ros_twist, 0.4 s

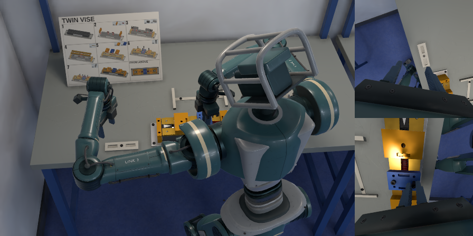R 302 46 103, -1 1 -100, -100 7 1, 12. L 363 414 176, 0 0 -100, 66 -75 1, 61. Base. Camera -687 597 1409, 60 -26 -75, -41 -91 -1

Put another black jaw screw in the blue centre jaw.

right_twist: {linear: {x: 0.000, y: 0.000, z: -0.024}, angular: {x: 0.00, y: 0.00, z: 0.00}}
right_gripper: {position: 0.000}
left_twist: {linear: {x: 0.000, y: 0.000, z: 0.000}, angular: {x: 0.00, y: 0.00, z: 0.00}}
left_gripper: {position: 0.061}
cmd_vel: {linear: {x: 0.000, y: 0.000}, angular: {z: 0.000}}
